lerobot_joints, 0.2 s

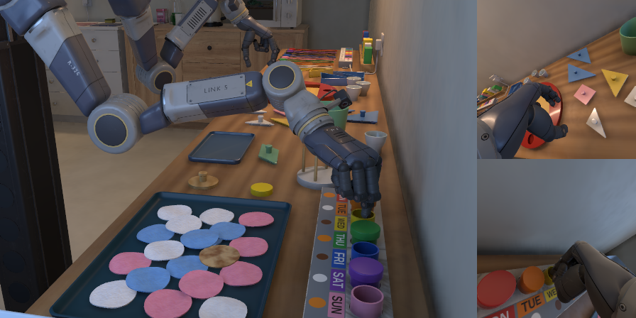R joints -6 39 3 62 -41 -62 50, 683 -271 47, 22 -19 -96, 73 -62 29, 0, tips 21 44 80, 18 47 124, 6 44 74, -10 40 66, -22 39 60. L joints 77 32 -30 110 31 -100 -10, 380 481 143, 0 0 -100, -94 -35 0, 49, tips 15 -15 124, 24 -79 125, 6 -79 125, -10 -40 66, -21 -39 60. Torso joints 546. Base. Camera 650 -976 384, -21 91 -35, 98 22 -1
{"right_j1.pos": -5.7, "right_j2.pos": 38.7, "right_j3.pos": 2.5, "right_j4.pos": 61.7, "right_j5.pos": -40.6, "right_j6.pos": -62.0, "right_j7.pos": 50.3, "right_grip.pos": 0, "right_thumb_x.pos": 21.3, "right_thumb_y.pos": 44.1, "right_thumb_z.pos": 80.4, "right_index_x.pos": 17.6, "right_index_y.pos": 46.9, "right_index_z.pos": 124.2, "right_middle_x.pos": 6.2, "right_middle_y.pos": 43.7, "right_middle_z.pos": 74.5, "right_ring_x.pos": -10.0, "right_ring_y.pos": 39.9, "right_ring_z.pos": 66.2, "right_little_x.pos": -21.8, "right_little_y.pos": 38.7, "right_little_z.pos": 59.9, "left_j1.pos": 77.4, "left_j2.pos": 31.6, "left_j3.pos": -30.3, "left_j4.pos": 110.4, "left_j5.pos": 31.1, "left_j6.pos": -99.8, "left_j7.pos": -9.7, "left_grip.pos": 51, "left_thumb_x.pos": 14.8, "left_thumb_y.pos": -15.1, "left_thumb_z.pos": 124.4, "left_index_x.pos": 24.1, "left_index_y.pos": -78.5, "left_index_z.pos": 125.1, "left_middle_x.pos": 5.9, "left_middle_y.pos": -78.8, "left_middle_z.pos": 125.2, "left_ring_x.pos": -9.8, "left_ring_y.pos": -40.1, "left_ring_z.pos": 66.0, "left_little_x.pos": -21.0, "left_little_y.pos": -39.4, "left_little_z.pos": 59.8, "t1.pos": 546.1, "forward.pos": 0.0, "left.pos": 0.0, "turn_left.pos": 0.0}

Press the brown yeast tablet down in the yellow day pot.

{"right_j1.pos": -5.6, "right_j2.pos": 38.0, "right_j3.pos": 2.3, "right_j4.pos": 59.8, "right_j5.pos": -41.5, "right_j6.pos": -60.1, "right_j7.pos": 52.2, "right_grip.pos": 0, "right_thumb_x.pos": 21.3, "right_thumb_y.pos": 44.2, "right_thumb_z.pos": 80.4, "right_index_x.pos": 17.4, "right_index_y.pos": 47.8, "right_index_z.pos": 124.8, "right_middle_x.pos": 6.2, "right_middle_y.pos": 43.5, "right_middle_z.pos": 74.6, "right_ring_x.pos": -9.9, "right_ring_y.pos": 40.0, "right_ring_z.pos": 66.6, "right_little_x.pos": -21.7, "right_little_y.pos": 38.7, "right_little_z.pos": 59.8, "left_j1.pos": 77.4, "left_j2.pos": 31.6, "left_j3.pos": -30.3, "left_j4.pos": 110.4, "left_j5.pos": 31.1, "left_j6.pos": -99.8, "left_j7.pos": -9.7, "left_grip.pos": 51, "left_thumb_x.pos": 14.9, "left_thumb_y.pos": -15.0, "left_thumb_z.pos": 124.4, "left_index_x.pos": 24.2, "left_index_y.pos": -79.0, "left_index_z.pos": 125.5, "left_middle_x.pos": 6.4, "left_middle_y.pos": -79.0, "left_middle_z.pos": 125.6, "left_ring_x.pos": -9.9, "left_ring_y.pos": -40.2, "left_ring_z.pos": 65.3, "left_little_x.pos": -21.6, "left_little_y.pos": -39.4, "left_little_z.pos": 59.3, "t1.pos": 546.2, "forward.pos": 0.2, "left.pos": -0.1, "turn_left.pos": 0.0}
